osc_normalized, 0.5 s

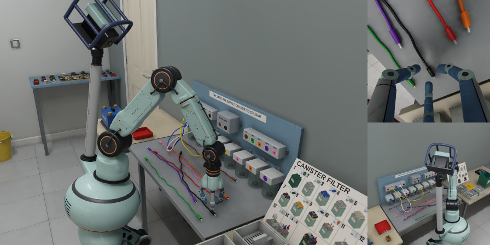R 268 -324 45, 0 2 -100, 47 -88 -2, 41, tips 0 -28 147, 24 14 147, -25 14 147. Base. Camera -397 -1257 871, 46 81 -37, 87 -49 0

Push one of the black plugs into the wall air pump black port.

[-0.012, 0.002, -0.036, 0.000, 0.000, 0.000, 0.57, 0.000, 0.031, 0.000, -0.024, -0.019, 0.000, 0.030, -0.018, -0.001, 0.000, 0.000, 0.000]
